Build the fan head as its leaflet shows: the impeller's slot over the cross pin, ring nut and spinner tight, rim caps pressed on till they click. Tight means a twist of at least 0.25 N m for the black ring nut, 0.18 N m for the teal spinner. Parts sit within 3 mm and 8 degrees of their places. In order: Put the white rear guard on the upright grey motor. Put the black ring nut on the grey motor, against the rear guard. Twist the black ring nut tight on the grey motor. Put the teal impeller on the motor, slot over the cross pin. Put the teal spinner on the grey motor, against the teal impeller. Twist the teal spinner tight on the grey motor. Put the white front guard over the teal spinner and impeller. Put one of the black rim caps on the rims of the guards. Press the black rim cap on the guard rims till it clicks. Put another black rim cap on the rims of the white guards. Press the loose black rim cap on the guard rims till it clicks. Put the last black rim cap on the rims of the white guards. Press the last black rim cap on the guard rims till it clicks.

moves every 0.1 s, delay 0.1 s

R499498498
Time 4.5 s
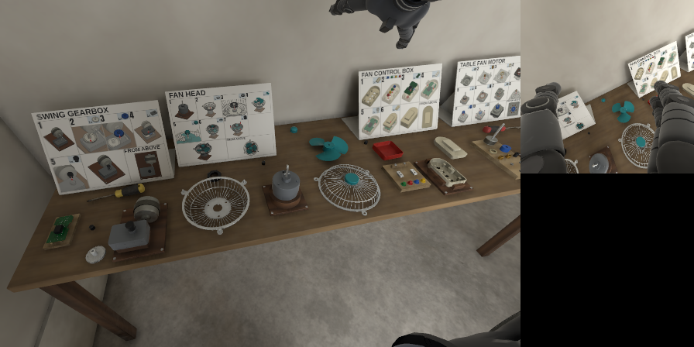C545 R565540414506546588593529479152t500408677i515590678m485590678e653470294

R499496498
R499492498e505500500
R499486499e505493501
R498480499e505486501
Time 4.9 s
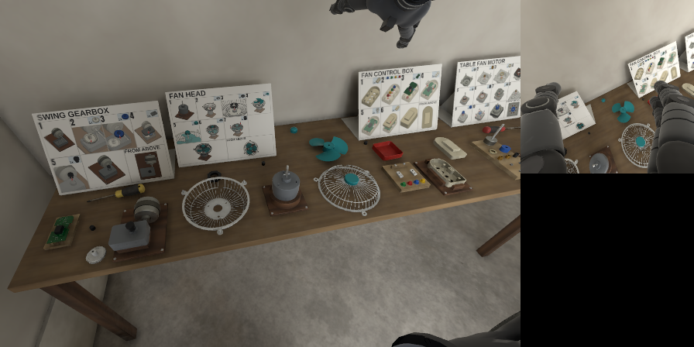C545 R565539414506546588593529479152t500408677i515590678m485590678e653470294

R498475498e505484500
R498470498e505482498
R499471498e505483498
R499475498e505484499
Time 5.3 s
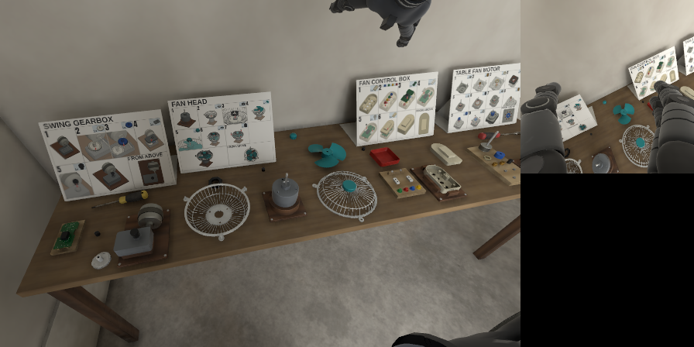C545 R565538414506546588593529479152t500408677i515590678m485590678e653470294

R499477498e505485500
R499477499e505485500
R499478499e505486501
R499478498e505486501
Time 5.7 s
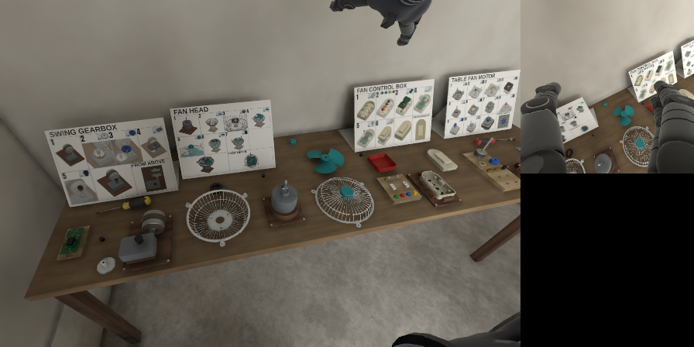C545 R565538414506546588593529479152t500408677i515590678m485590678e653470293

R498477498e505485501
R498477498e505485500
R499478498e505486500
R499478498e506486500
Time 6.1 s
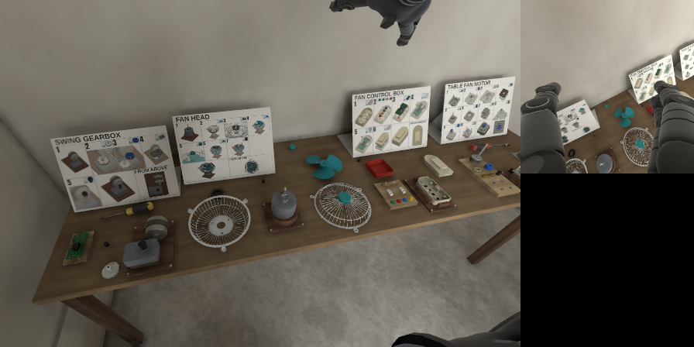C545 R565538414506546588593529479152t500408677i515590678m485590678e653470294

R499477498e506485500
R499476498e505485501
R498478498e505485501
R498482498e505487502
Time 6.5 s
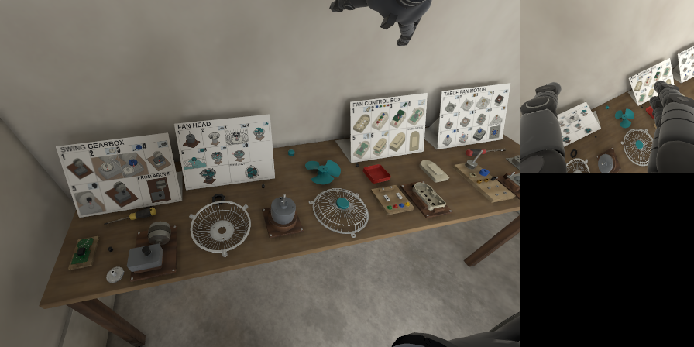C545 R565538414506546588593529479152t500408677i515590678m485590678e653470294

R499488498e506493502
hold
hold
hold
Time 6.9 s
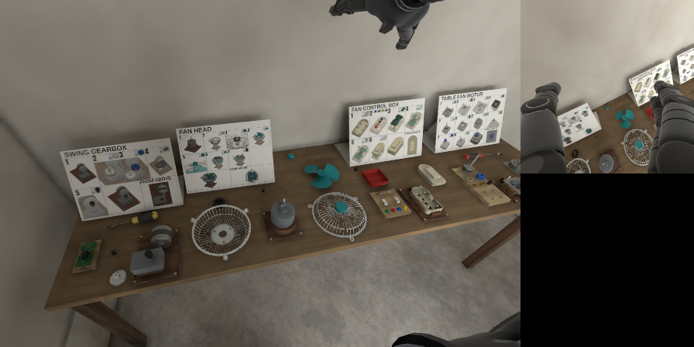C545 R565540414506546588593529479152t500408677i515590678m485590678e653470294

hold
R498497498
R497498498t500505500i500495500m500495500
R497502497t500512500i500488500m500488500
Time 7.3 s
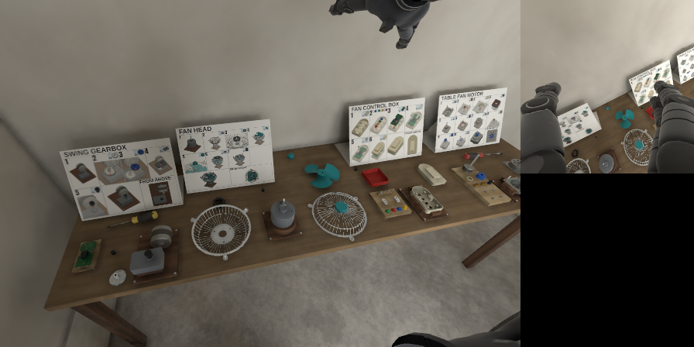C545 R565540414506546588593529479152t500408677i515590678m485590678e653470294

R496504497
R497503497t500510499i500490499m500490499
Rt500508499i500490499m500490499
Rt500507500i500489500m500489500
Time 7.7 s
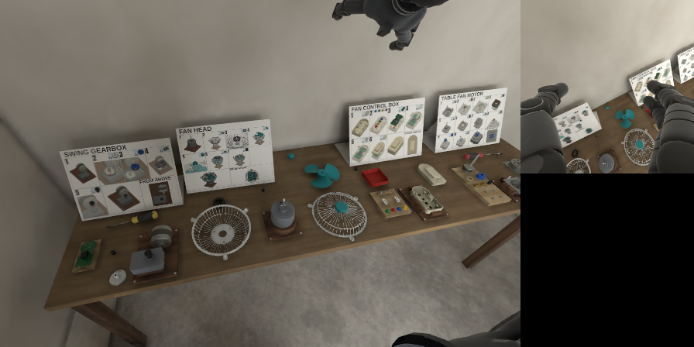C545 R564541413506546588593529479134t500421677i515577678m485577678e652469295

Rt500506500i500488500m500488500
Rt500506500i500487500m500487500
Rt500507500i500488500m500488500
R498498498t500508500i500489500m500489500
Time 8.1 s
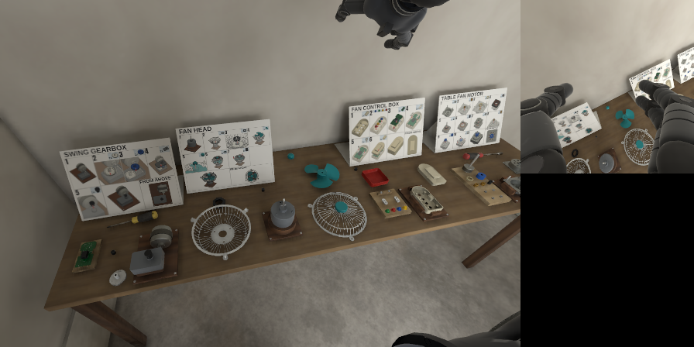C545 R564541413506546588593529479109t500430677i515561678m485561678e652469295

R497497497t500508500i500495500m500495500
Rt500509500i500496500m500496500
R498497497t500509500
Rt500501500i500496500m500496500
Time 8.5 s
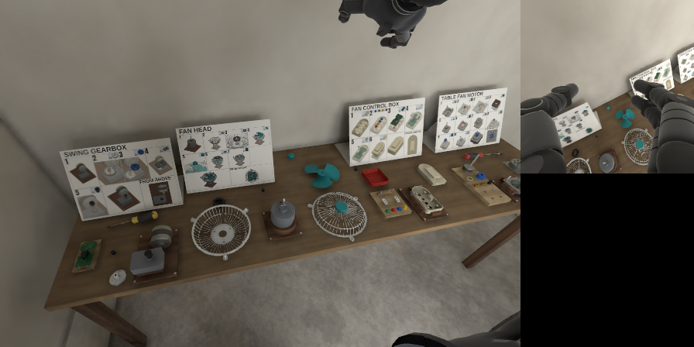C545 R564541413506546588593529479091t500440677i515554678m485554678e652469295

Rt500509500i500489500m500489500
Rt500503500i500499500m500499500
Rt500509500i500496500m500496500
Rt500499500i500505500m500505500
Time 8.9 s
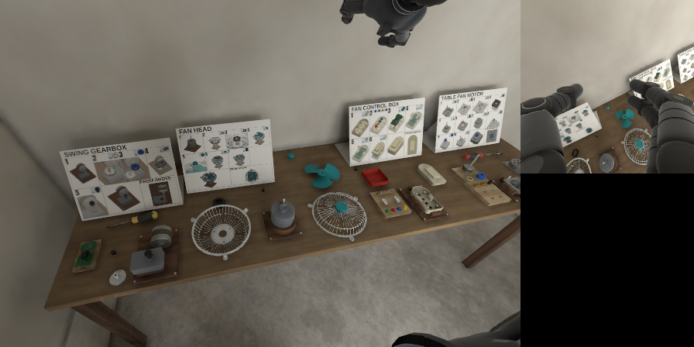C545 R564541413506546588593529479079t500447677i515548678m485548678e652469295

R500498498t500499500i500504500m500504500
R502499498
R503500497500501501500
R505500497
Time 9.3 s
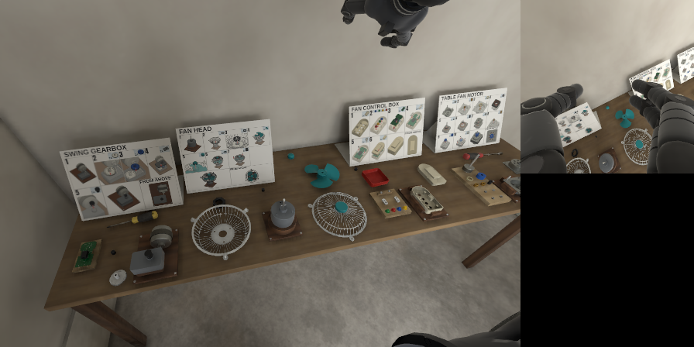C545 R564541413506546588593529479083t500447677i515552678m485552678e653469295

R506500497500501501500e509508495
R508501498500502501500
R509501497499502501500
R510502497499502501500e512512493
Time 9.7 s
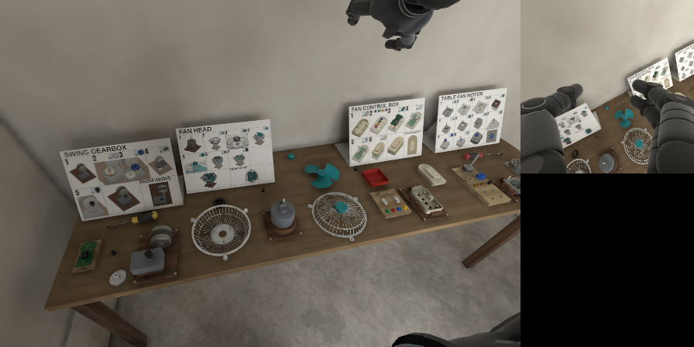C545 R568542413507547588592530476083t500446677i515552678m485552678e654470293

R512502497499502502500e513512491
R513503497499502502500e513512491
R514504496499502502500e514514492
R514505496499503502500e515515492
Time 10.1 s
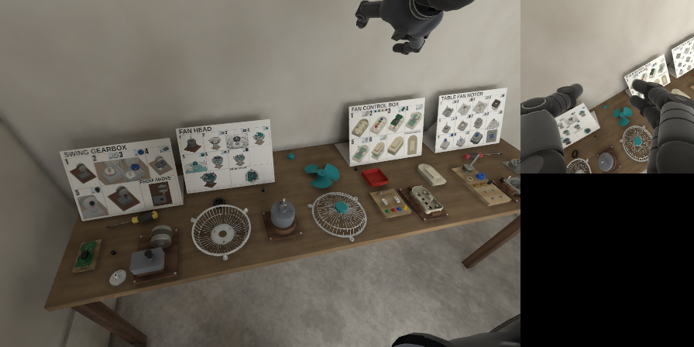C545 R573544412508548587591532474083t500446677i515552678m485552678e658473290

R515505496499503502500e515516491
R516506495499503503500e516517489
R517507495499503503500e517518489
R517509495499503503500e517519489
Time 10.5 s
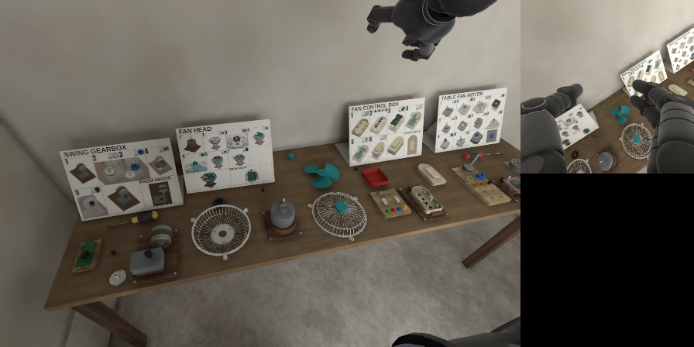C545 R579547411509550586589535470083t500446677i515552678m485552678e662476286

R517510495498503503500e516520489
R516511494498503504500e517521489
R516511494498503504500e517523489
R515512494498503504500e518524489
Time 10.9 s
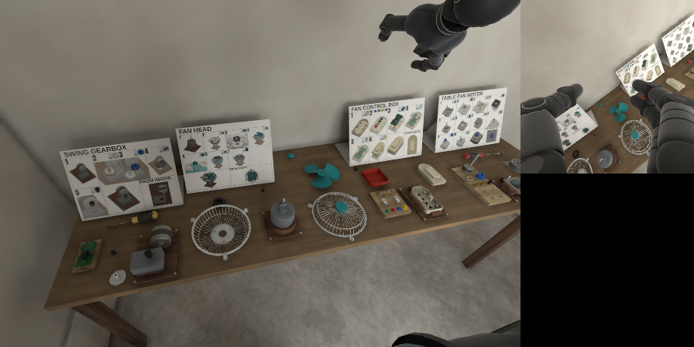C545 R588552409510553584585540465083t500446677i515552678m485552678e667482281

R515515493498503505500e517526489
R514516493498503505500e517526489
R513517493497503505500e517528491
R512518494497502505500e516529491
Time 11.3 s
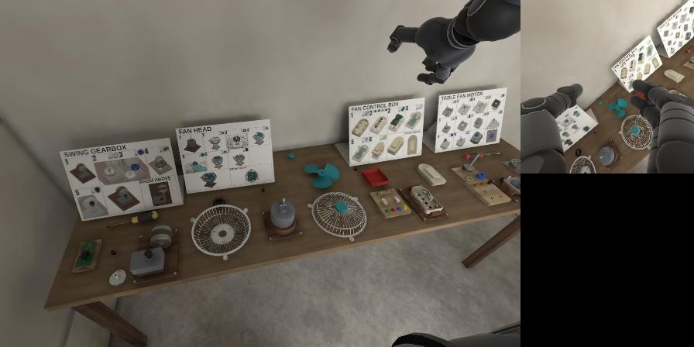C545 R595559407509556582581544461083t500446677i515552678m485552678e673490277

R510519494497502506500e516530491
R508521493497502506500e516532491
R506521493497502506500e515534494
R504522493497501506500e514535494
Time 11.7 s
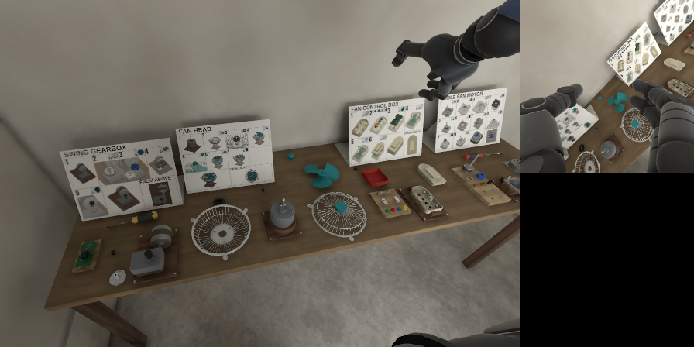C545 R599569405507560580575549456083t500446677i515552678m485552678e678499274

R502523494497501506500e514534494
R499525494497501506500e513535496
R496525494496500507500e511535497
R493525495496500507500e510535499
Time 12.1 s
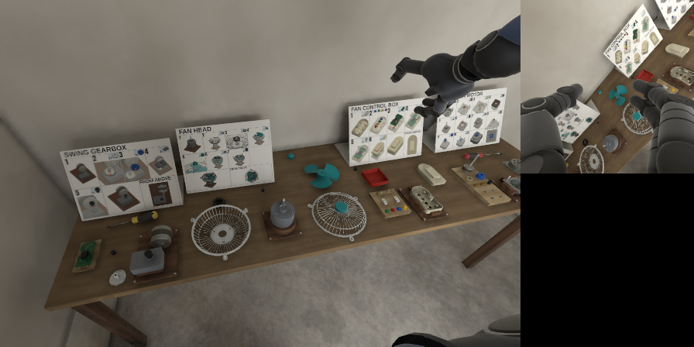C545 R600579403502564577570554453083t500446677i515552678m485552678e683511272

R491525495496500507500e509534500
R489526495497499506500e508533499
R488526496496499505500e507531501
R487527496496498505500e504529503
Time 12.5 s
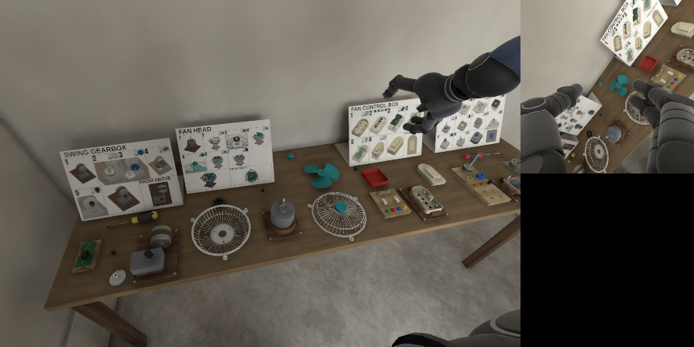C545 R597591401494568573565558451083t500446677i515552678m485552678e687525273

R487528497496498504500e503527504
R485527497496498503500e502525506
R484528497495497502500e500524510
R482528497495497502500e499521510
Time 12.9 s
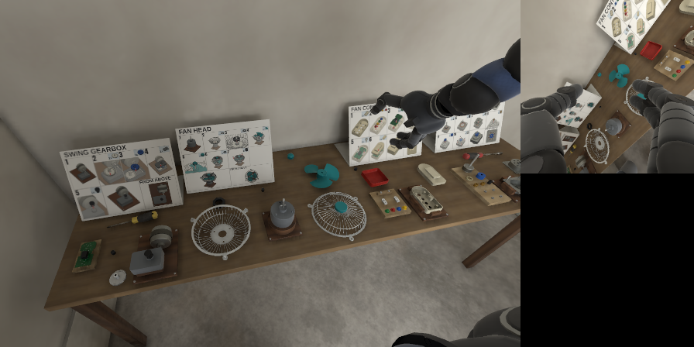C545 R591603401488572569563559450083t500446677i515552678m485552678e688540276

R480527497496496502500e499520510
R477526496496495502500e497520513
R475525497496495501500e496522513
R473525496496495501500
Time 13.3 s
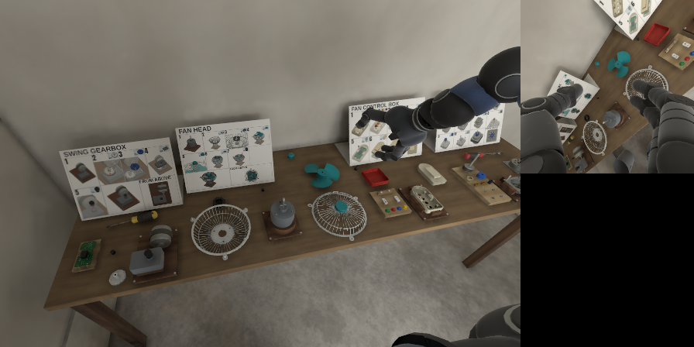C545 R583615400482575563565557450083t500446677i515552678m485552678e687551283

R471524496496494501500e493519518
R470523496496493500500e493511519
R465523496496492500500e491509523
R457527494495490500500e487516529
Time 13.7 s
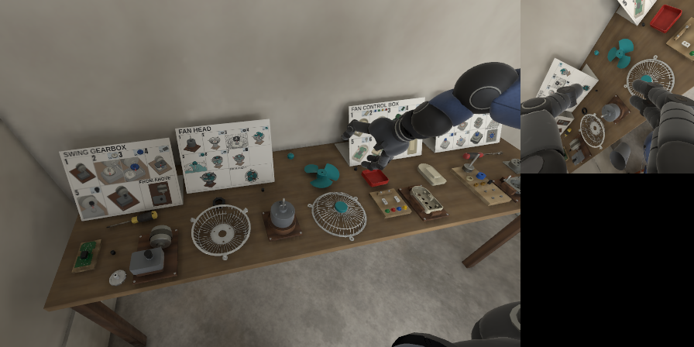C545 R575624399478578559567556452083t500446677i515552678m485552678e684560289

R453529494495489499500e484517534
R457525495496490499500e484515530
R465518495497491498500e488510524
R468515493497492498500e488507523
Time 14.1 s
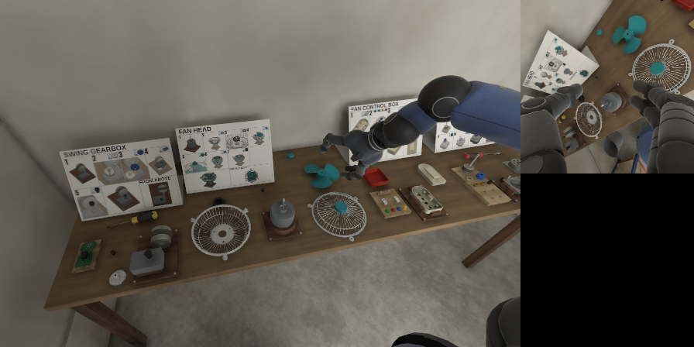C545 R558635397471581550574552458083t500446677i515552678m485552678e679567302

R468513493498492498500e486506524
R469512493498492498500e486505523
R470512493498492497500e487503523
R471511493498491497500e484501523
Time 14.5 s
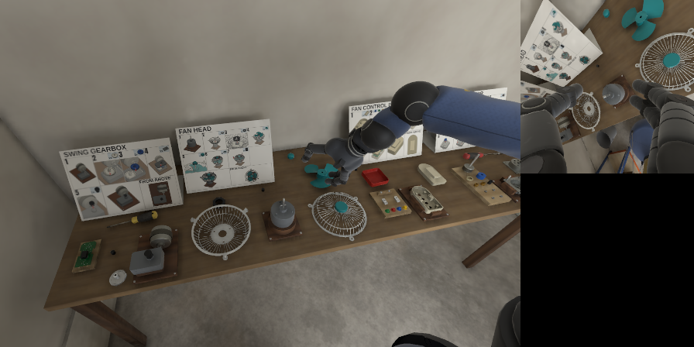C545 R545641395468584544580548466083t500446677i515552678m485552678e672570314

R472510494498491496500e484501524
R474510493499492496500e485499522
R475509493499492496500e484497522
R477507493499492496500e484494521
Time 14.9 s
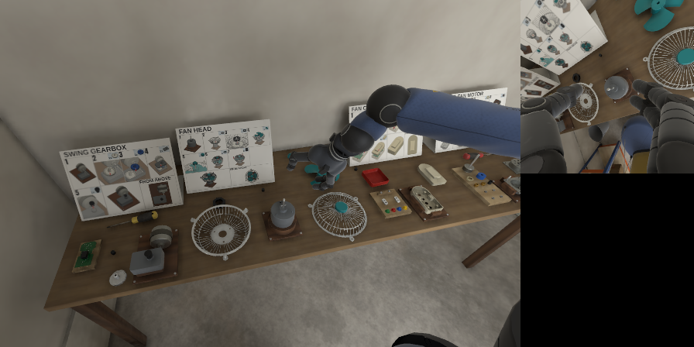C545 R535646393468586539586544474083t500446677i515552678m485552678e665571324

R479507493499492495500e485493521
R481506493500492495500e485492519
R482506494500492495500e484490519
R484505495500492495500e486490517
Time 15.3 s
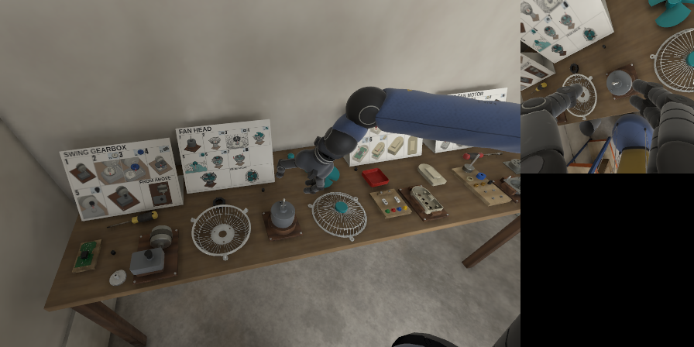C545 R526650390470589534592537485083t500446677i515552678m485552678e657568334

R486504495500493494500e485490518
R488504495500493494500e484489517
R489503496500494494500e486488516
R491503496500494494500e485487515
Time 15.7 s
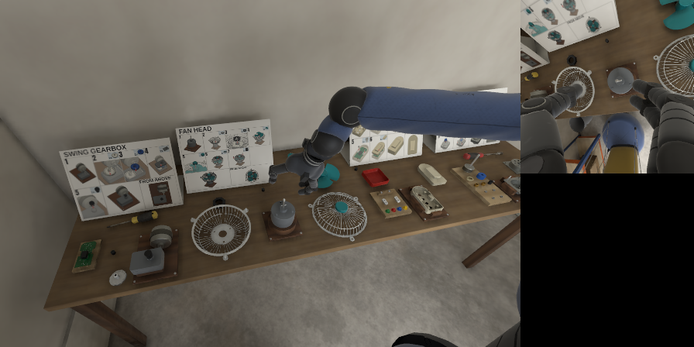C545 R521653388473591531595530495083t500446677i515552678m485552678e650563343

R492502497501494494500e487486514
R494503497501494494500e489489512
R495501498501495495500e488489509
R495501498501495495500e489486510
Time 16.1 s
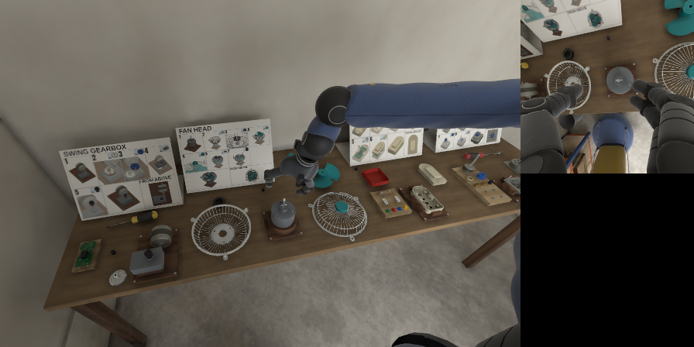C545 R519654388478593530598522504083t500446677i515552678m485552678e643558349

R497501498501495495500e489486511
R498501498501496494500e488489510
R499498500501496495500e491488507
R498499500501496495500e490489507
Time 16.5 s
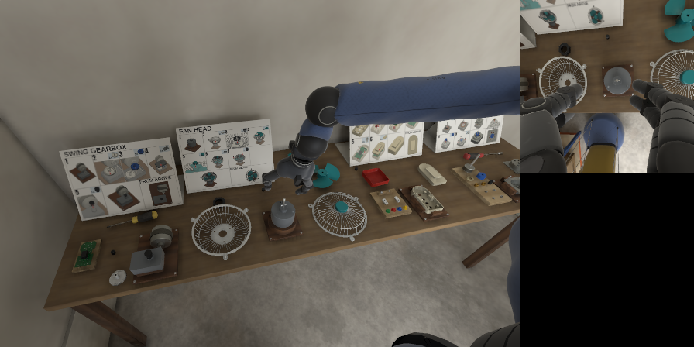C545 R518655388483594531598515510083t500446677i515552678m485552678e638552354

R500500499501497495500e491489506
R500499500501497496500
R500499500500497496500e494492504
R501499500500497496500e493489504
